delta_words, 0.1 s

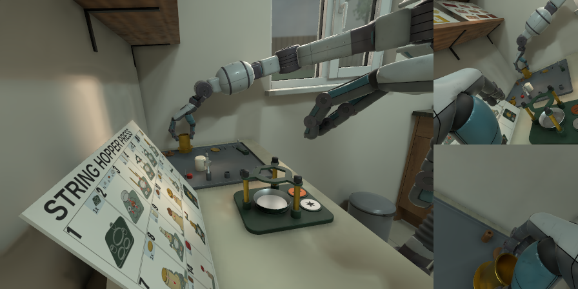R -185 245 955, -1 100 0, -100 -1 -6, 49, tips 21 23 153, 34 92 155, 8 92 154. L 196 110 252, -27 90 35, 54 44 -71, 119, tips 21 14 152, 30 -130 154, 6 -130 154. Base. Camera 344, -2 30 95, 100 7 0

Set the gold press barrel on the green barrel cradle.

R right 20 up 24 near 29 ccw 2 close 15t503530493i498484497m500486496 L right 1 near 1t500500500i500500500m500500500 B500500500
